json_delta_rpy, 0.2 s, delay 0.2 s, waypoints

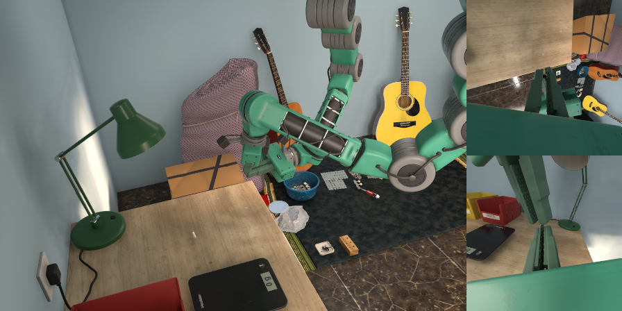R 357 -143 1055, 100 3 1, 2 -93 38, 3. L 350 -137 1070, 2 -38 -93, -51 -80 31, 10. Base. Camera 757 773 1721, -32 -79 -52, -90 43 -9

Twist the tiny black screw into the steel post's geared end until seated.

{"right": {"position": {"x": -0.1, "y": -0.3, "z": -0.3}, "grip": 0.00}, "left": {"position": {"x": -0.2, "y": 0.3, "z": 0.4}, "rotation": {"roll": 2.1, "pitch": 11.1, "yaw": 28.3}}, "base": {"forward": 0.0, "left": 0.2, "turn_left": 0.0}}
